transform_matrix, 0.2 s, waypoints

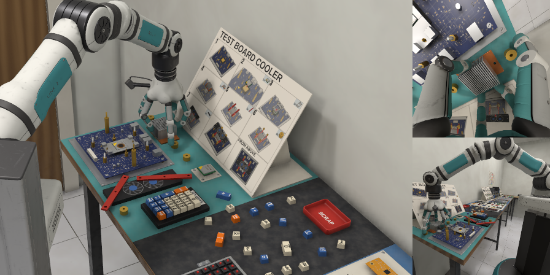R 681 -280 34, 0 0 -100, 54 -84 0, 60, tips 0 -43 147, 89 -29 145, 20 30 146, -21 29 146, -89 -29 145. Base. Camera -953 -409 1085, 83 1 -56, 3 -100 4
matrix: 0.840 0.543 -0.005 0.681 0.543 -0.840 0.000 -0.280 -0.004 -0.003 -1.000 0.034; gripper: 0.060; thumb: 0.000 -0.043 0.147; index: 0.089 -0.029 0.145; middle: 0.020 0.030 0.146; ring: -0.021 0.029 0.146; little: -0.089 -0.029 0.145
base: 0.000 0.000 0.000

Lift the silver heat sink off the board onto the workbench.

matrix: 0.840 0.543 -0.005 0.681 0.543 -0.840 0.000 -0.280 -0.004 -0.003 -1.000 0.035; gripper: 0.068; thumb: 0.000 -0.047 0.147; index: 0.093 -0.030 0.143; middle: 0.025 0.034 0.146; ring: -0.024 0.033 0.146; little: -0.093 -0.030 0.143
